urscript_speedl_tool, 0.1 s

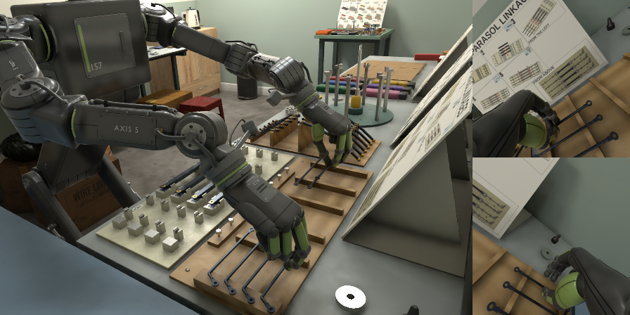R 48 374 433, 7 100 -4, 83 -8 -55, 17, tips 15 31 125, 24 63 126, 6 62 126, -10 40 66, -22 39 60. L 198 370 738, 8 100 -5, -83 9 55, 0, tips 15 -38 124, 24 -53 125, 7 -53 125, -10 -40 60, -21 -39 54. Base. Camera 420, -2 43 90, 100 6 0

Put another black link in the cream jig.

speedl(in_tool([0.000, 0.000, 0.000, 0.00, 0.00, 0.00]), a=5) # right
rq_move(210) # right
set_thumb([0.000, 0.000, 0.000]) # right
set_index([0.000, 0.000, 0.000]) # right
set_middle([0.000, 0.000, 0.000]) # right
set_ring([0.000, 0.000, 0.000]) # right
set_little([0.000, 0.000, 0.000]) # right
speedl(in_tool([0.004, 0.193, -0.046, 0.00, 0.00, 0.00]), a=5) # left
rq_move(255) # left
set_thumb([0.000, 0.000, 0.000]) # left
set_index([0.000, 0.000, 0.000]) # left
set_middle([0.000, 0.000, 0.000]) # left
set_ring([0.000, 0.000, 0.000]) # left
set_little([0.000, 0.000, 0.000]) # left
set_base([0.000, 0.000, 0.00])
